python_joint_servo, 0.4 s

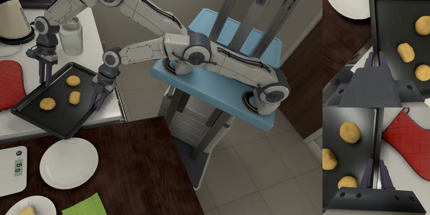R joints 66 55 80 30 41 90, 578 -655 64, 35 2 -94, 4 -100 0, 19. L joints -70 70 48 158 -49 -93, 567 -408 60, 35 -13 -93, 5 -99 16, 18. Torso joints 824. Camera 1000 -50 787, -63 -12 -77, -42 89 20
right.servo_j([1.148, 0.958, 1.405, 0.519, 0.711, 1.571])
right.gripper.move(0.019)
left.servo_j([-1.225, 1.229, 0.830, 2.760, -0.863, -1.619])
left.gripper.move(0.018)
torso.move(0.824)

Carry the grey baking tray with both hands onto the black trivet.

right.servo_j([1.156, 1.011, 1.372, 0.517, 0.691, 1.569])
right.gripper.move(0.000)
left.servo_j([-1.233, 1.313, 0.712, 2.772, -0.883, -1.646])
left.gripper.move(0.000)
